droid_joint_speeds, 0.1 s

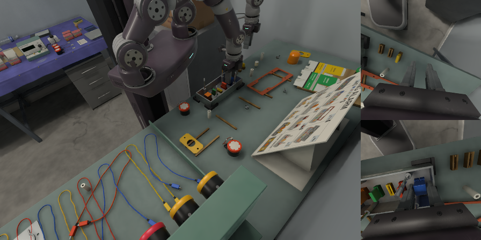R joints -53 44 23 83 1 29 72, 320 163 35, -1 1 -100, 34 94 1, 33. L joints 39 21 29 108 0 23 -44, 324 402 99, 0 0 -100, 10 100 0, 27. Torso joints 760. Base. Camera 534 -582 618, -41 51 -75, 86 49 -13

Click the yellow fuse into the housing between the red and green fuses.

[0.00, 0.00, 0.00, 0.00, 0.00, 0.00, 0.00, 0.57, 0.00, 0.00, 0.00, 0.00, 0.00, 0.00, 0.00, 0.71, 0.000, 0.000, 0.000, 0.00]
